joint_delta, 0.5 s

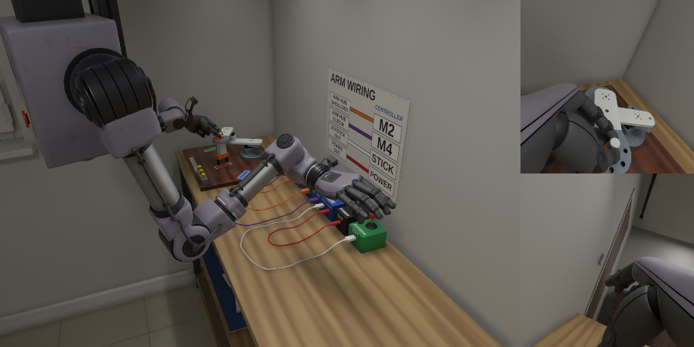R joints 10 -2 110 97 87 -106, 492 -411 218, 24 -70 -67, -12 -71 70, 96, tips 15 -12 123, 26 105 124, 5 106 125, -16 106 122, -40 102 103. L joints -4 31 104 15 -48 91, 542 421 136, 58 -50 -64, -52 -83 18, 2, tips 14 -33 124, 21 -55 126, 5 -45 63, -12 -43 56, -28 -40 50. Torso joints 526. Base. Camera -112 -907 707, 48 75 -46, 83 -55 -4

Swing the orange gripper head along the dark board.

R500501500501500500500i500500500r500500500 L502548486631531393498t506476491i498523489m500500500r500500500l500500500 B500500500
